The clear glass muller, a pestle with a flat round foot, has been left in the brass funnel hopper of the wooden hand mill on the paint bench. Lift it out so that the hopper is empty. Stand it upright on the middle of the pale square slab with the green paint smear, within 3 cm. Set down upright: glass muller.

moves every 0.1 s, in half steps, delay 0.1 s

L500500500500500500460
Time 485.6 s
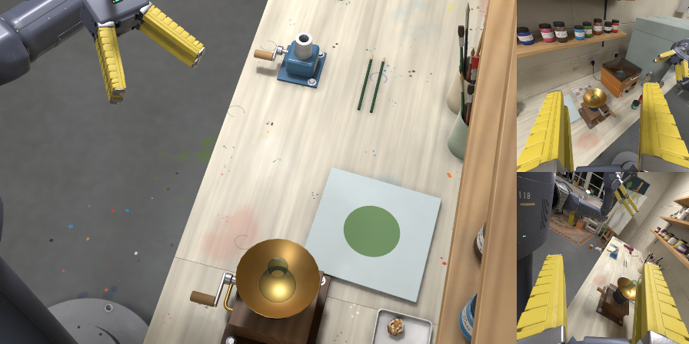C560 R437728311506514599594467499110e388784219 L462703407555532423423483438110e440744514

L505506496502500501500
L510516487503498502500
L519532476505496503500
L529548466510496503500
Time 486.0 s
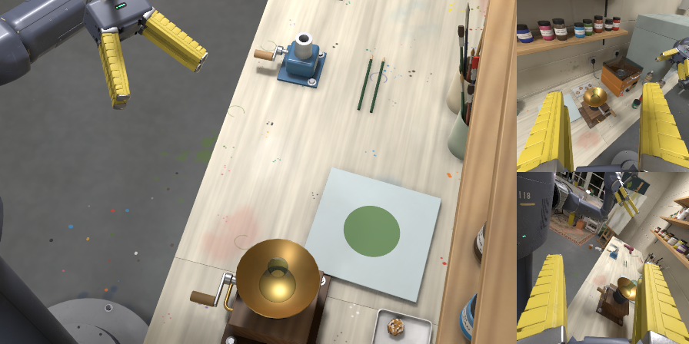C560 R437728311506514599594467499110e388784219 L464706405555534424424483437109e441744513

L537564457513494505500
L542574448515492506500
L543580447516492507500
L542582448516492507500
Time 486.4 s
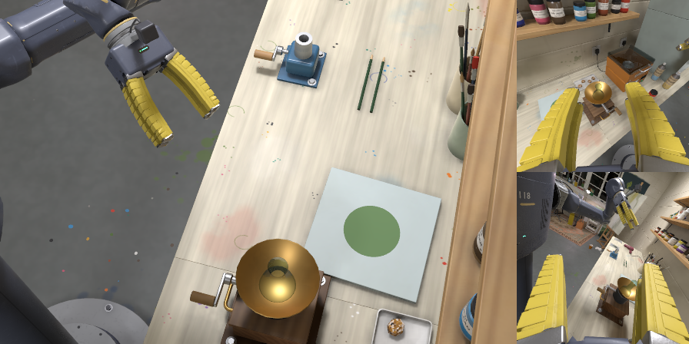C560 R437728311506514599594467499110e388784219 L474723394557545432428487432071e450746504

L541584450516492507500
L541586450516492507500
L541586450516492507500
L541586450516492507500
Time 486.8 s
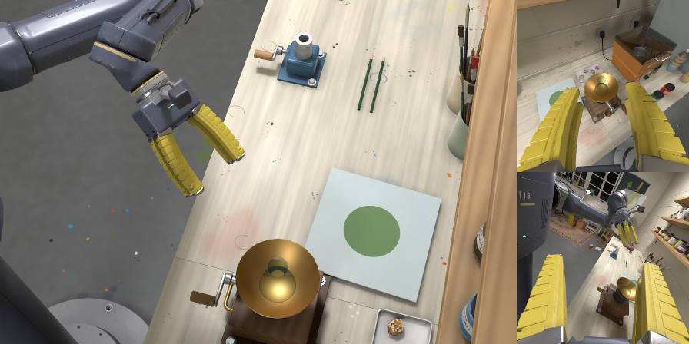C560 R437728311506514599594467499110e388784219 L482739384558555440432491427071e456749496

L540586452515492509500
L542584453515492509500
L543578456516492507500
L540570461515492506500
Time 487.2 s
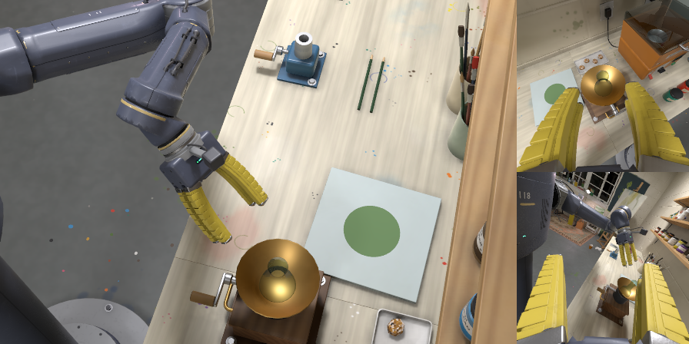C560 R437728311506514599594467499110e388784219 L491758373557566450437496423070e463753483

L532554470511494504500
L523536481508496502500e511490481
L513520489e506482494
L507506497e502490501
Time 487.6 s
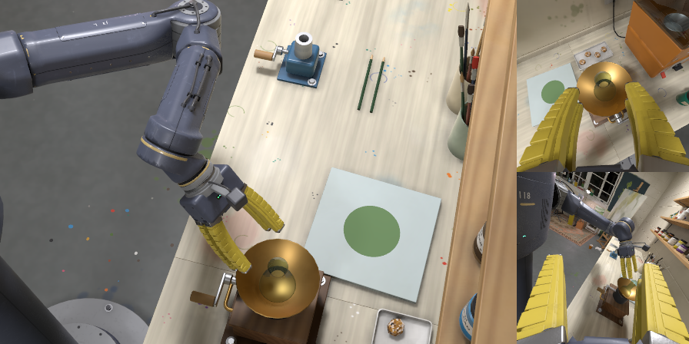C560 R437728311506514599594467499110e388784219 L497768367557571458440500420071e467753475

hold
hold
L500502500
L508508495
L514518488
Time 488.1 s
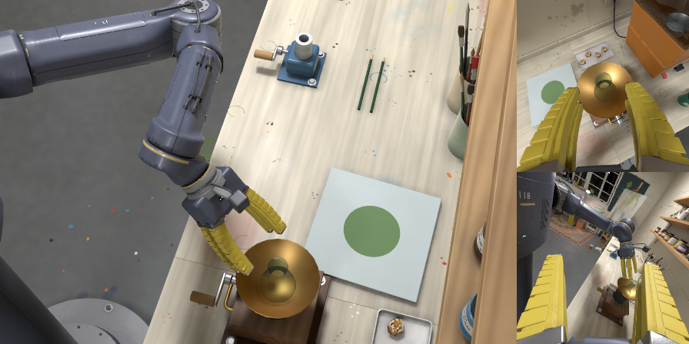C560 R437728311506514599594467499110e388784219 L498769367557571458440500420071e467752474

L523528481
L529534475
L532538473
L530538476
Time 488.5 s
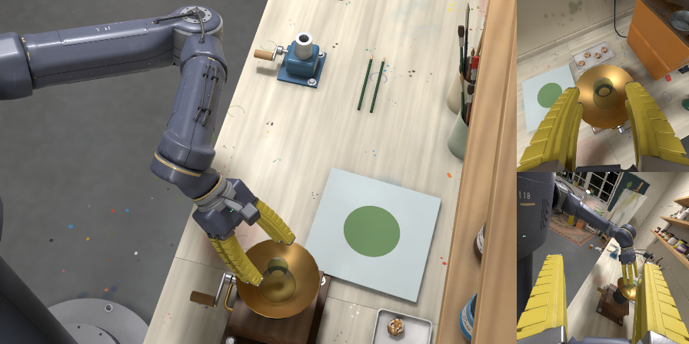C560 R437728311506514599594467499110e388784219 L502774363556571458440500420070e467756471

L523530481
L517522487
L511512493
hold
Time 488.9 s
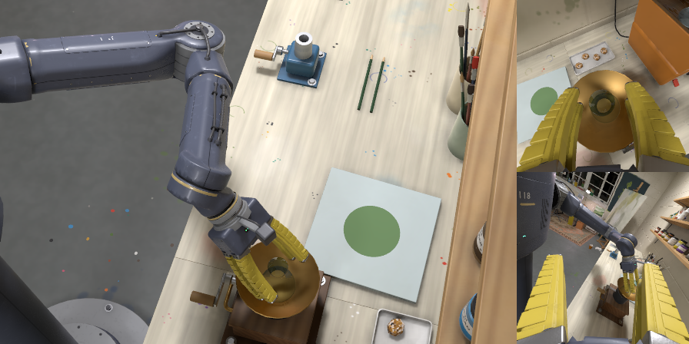C560 R437728311506514599594467499110e388784219 L508781359556571458440500420071e468761467

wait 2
L500500500500500500460
L500500500500500500460
L500500500500500500460
hold
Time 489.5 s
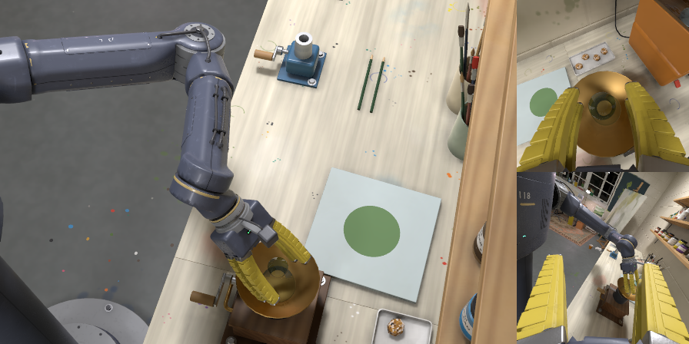C560 R437728311506514599594467499110e388784219 L508782359557571458440500420071e468762467

L500500500500500500460
L500500500500500500460
L500500500500500500461
hold
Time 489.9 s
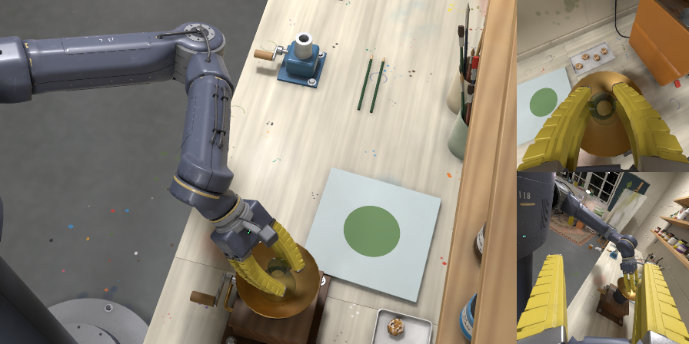C560 R437728311506514599594467499110e388784219 L508782359557571458440500420032e468762467

hold
hold
hold
hold
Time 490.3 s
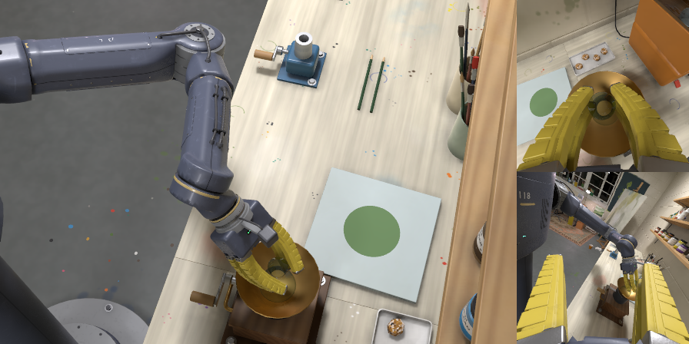C560 R437728311506514599594467499110e388784219 L508782359557571458440500420025e468762467

L500500500
hold
L500496500e503488502
L500484500e506466506
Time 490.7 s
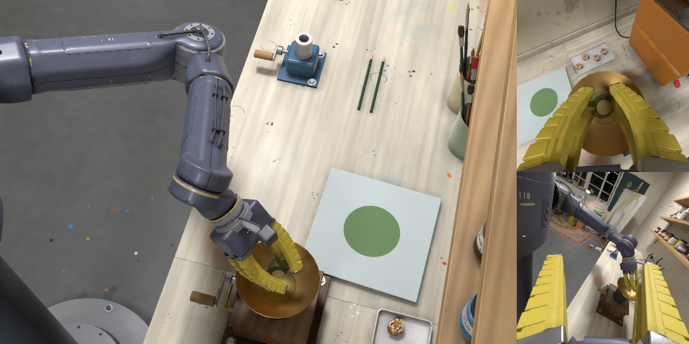C560 R437728311506514599594467499110e388784219 L508781359557571458440500420023e468761467

L502462501e509452505
L503442502e510448503
L506432506
L510432511
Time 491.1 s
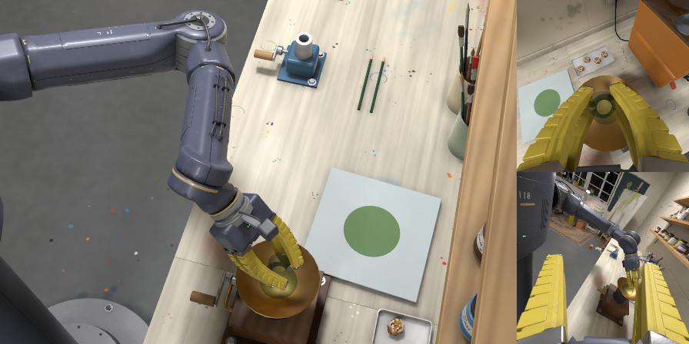C560 R437728311506514599594467499110e388784219 L509774359557571458440500420023e469753468

L513444513
L515462514
L510480511
L506490506
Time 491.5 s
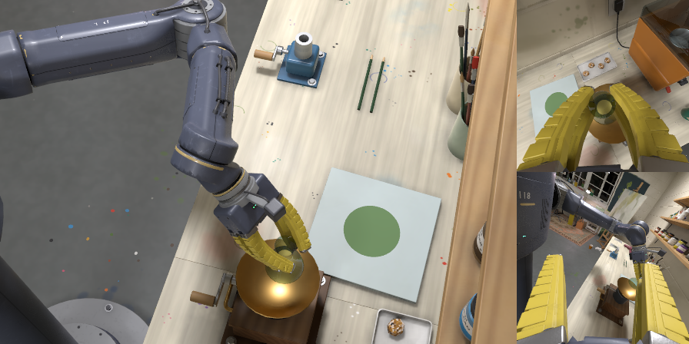C560 R437728311506514599594467499110e388784219 L511763361556571458440500420023e470745469

L502496501
hold
hold
L509498508
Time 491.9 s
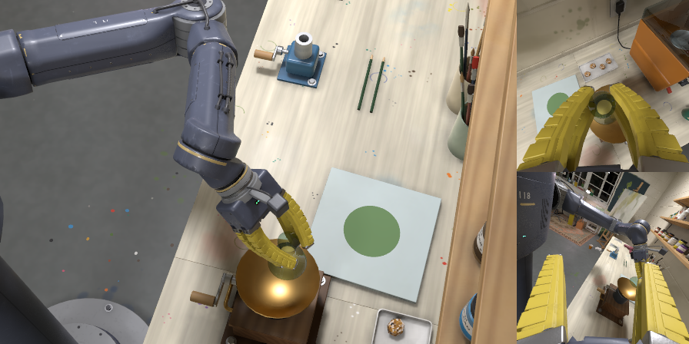C560 R437728311506514599594467499110e388784219 L512762362557571458440500420023e470744469

L521498519500498500500
L538498534499494502500
L551500547500490500500
L566508558500488500500
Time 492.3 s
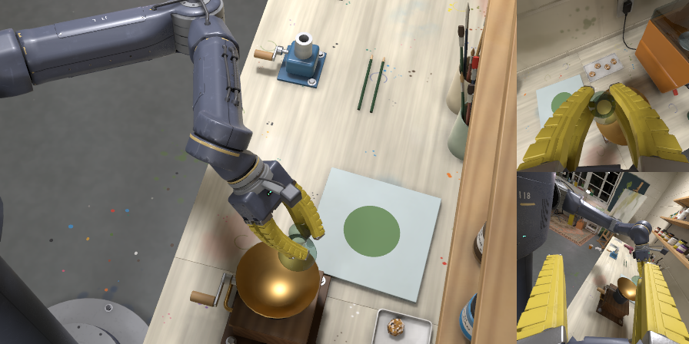C560 R437728310506514599594467499110e388784219 L520762369558571460443500418023e468745473

L573516565500488500500
L574524567500488500500
L572532566501486498500
L570542563501486498500
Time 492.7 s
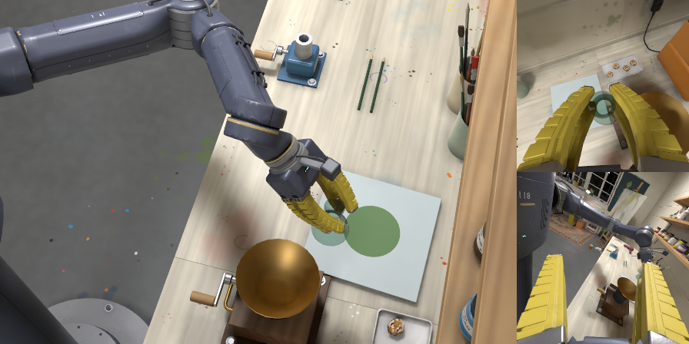C560 R437728311506514599594467499110e388784219 L536768383561571466451500413023e465749479

L566552558500486500500
L560560552500486500500
L553570548500486500500
L546580544501486498500
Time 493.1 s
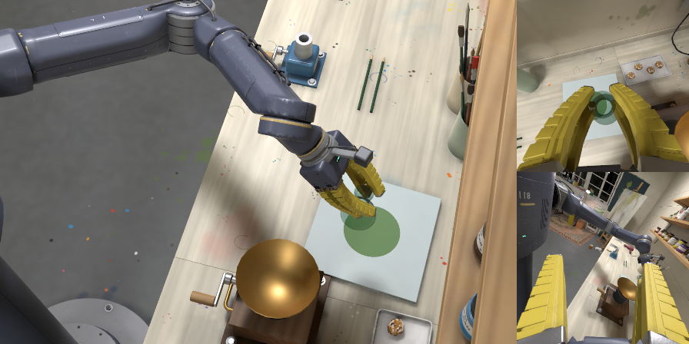C560 R437728311506514599594467499110e388784219 L549779394564571471459500409023e464754481

L539584537501488498500
L532590528500488500500
L524590522500486500500
L516582512500488500500
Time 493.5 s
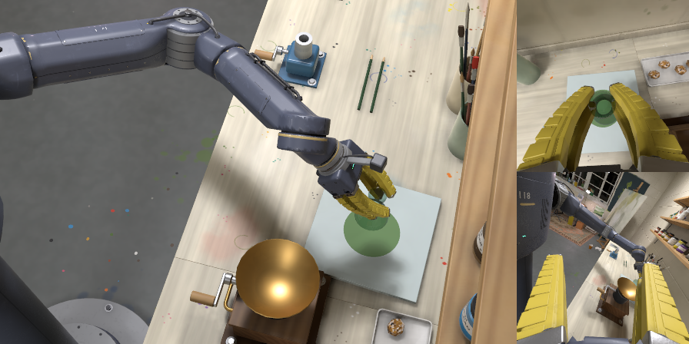C560 R437728311506514599594467499110e388784219 L557798402567571478468500405023e461765480

L508568507501492498500
L502552504500494500500
L502538501500494500500
L500528500
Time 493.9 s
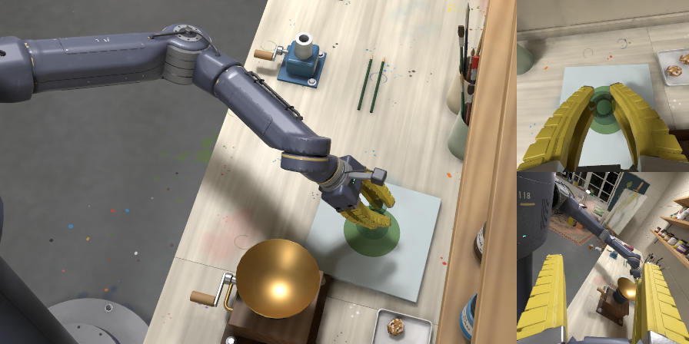C560 R437728311506514599594467499110e388784219 L559812404568571482474500403023e459774477

L498522499500498500500
L500516500500498500500
L500512500500498500500
hold
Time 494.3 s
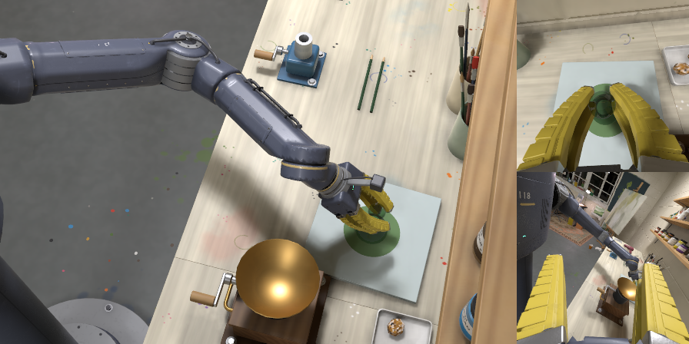C560 R437728311506514599594467499110e388784219 L560817403569571483476500403023e459777475

hold
hold
hold
L500504500
L500508500
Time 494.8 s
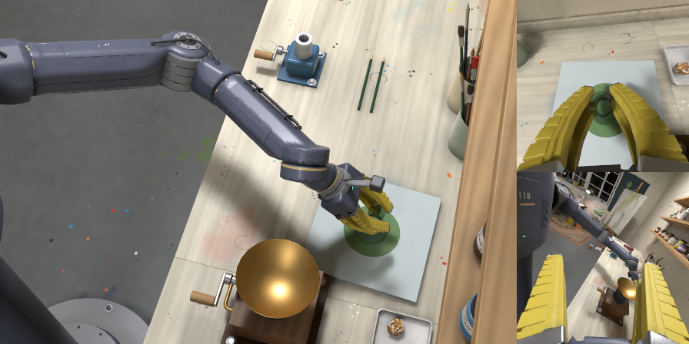C560 R437728311506514599594467499110e388784219 L559818404569571484477500403023e458777475

L500498500
hold
hold
hold
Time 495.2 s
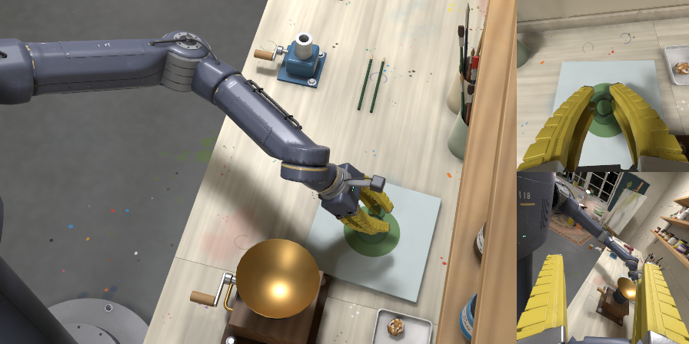C560 R437728311506514599594467499110e388784219 L560818404569571484477500403023e459777475

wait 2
L500500500500500500540
L500500500500500500540
L500500500500500500540
L500500500500500500540
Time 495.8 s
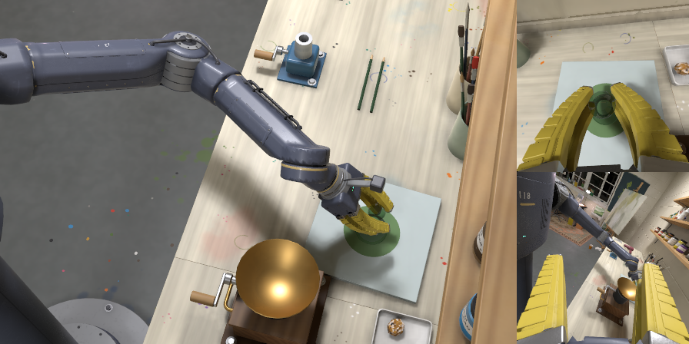C560 R437728311506514599594467499110e388784219 L560818403569571484477500403032e459777475

L500502500500500500531
hold
hold
hold
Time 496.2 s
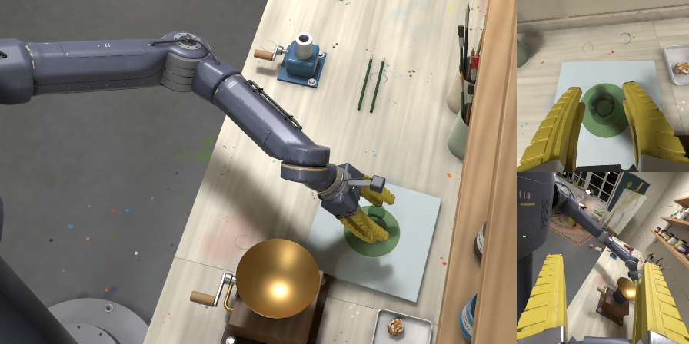C560 R437728311506514599594467499110e388784219 L560818403569571484477500403070e459777475

L497498501
L492492502
L484482504
L474468505
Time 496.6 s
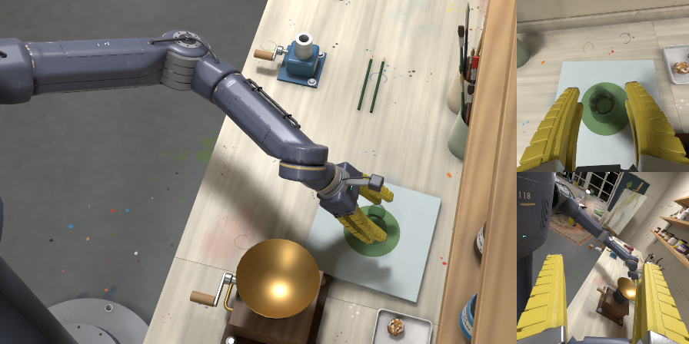C560 R437728311506514599594467499110e388784219 L558817404569571484477500403070e458777476

L465456507e497468533
L459444510e498458538
L456436511
L456432511
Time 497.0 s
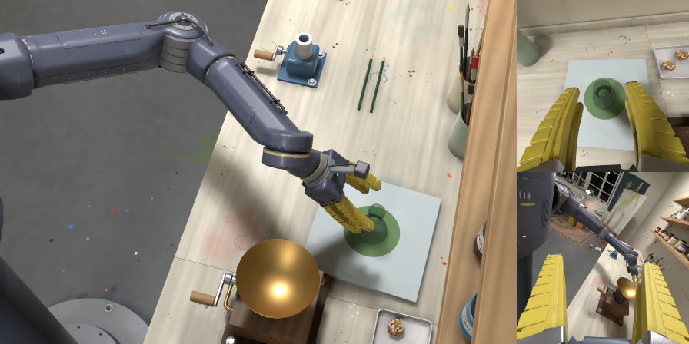C560 R437728311506514599594467499110e388784219 L549804406569570484477500403070e457769485

L457430509
L463436508
L471444506
L479460504
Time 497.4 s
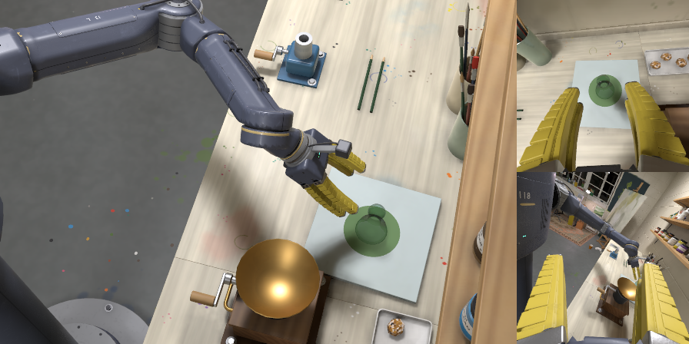C560 R437728311506514599594467499110e388784219 L541792408569570484477500403070e456763490

L486472503
L495488501
L500496500
hold
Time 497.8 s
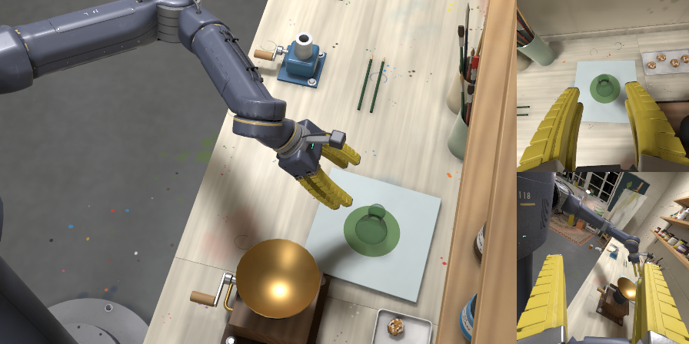C560 R437728311506514599594467499110e388784219 L539787408569571484477500403070e456759492

hold
hold
hold
hold
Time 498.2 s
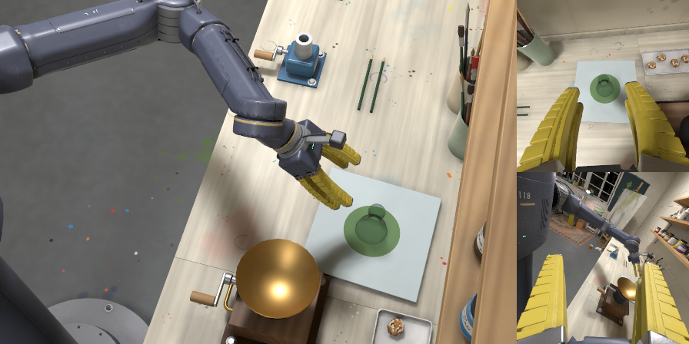C560 R437728311506514599594467499110e388784219 L539787408569571484477500403070e456759492

hold
hold
hold
hold
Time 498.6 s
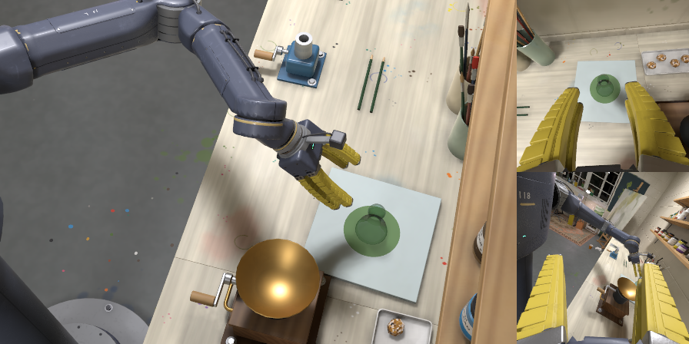C560 R437728311506514599594467499110e388784219 L539787408569571484477500403070e456759492

done
